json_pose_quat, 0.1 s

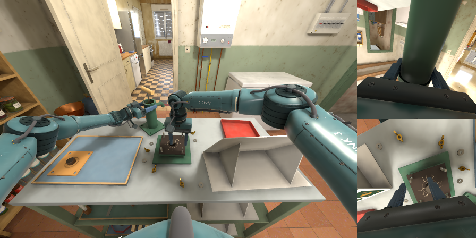R 499 8 110, -9 -1 -100, 10 99 -2, 56. L 739 178 170, 71 -70 -2, 70 71 -1, 68. Base. Camera 120 2 524, 80 1 -60, 2 -100 0
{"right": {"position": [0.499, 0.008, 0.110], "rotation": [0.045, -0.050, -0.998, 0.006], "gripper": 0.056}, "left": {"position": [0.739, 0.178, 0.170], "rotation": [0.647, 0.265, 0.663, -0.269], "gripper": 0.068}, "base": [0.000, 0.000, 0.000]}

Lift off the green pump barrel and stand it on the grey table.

{"right": {"position": [0.509, 0.017, 0.111], "rotation": [0.032, -0.193, -0.981, 0.003]}, "left": {"position": [0.738, 0.176, 0.173], "rotation": [0.655, 0.264, 0.654, -0.273], "gripper": 0.058}}
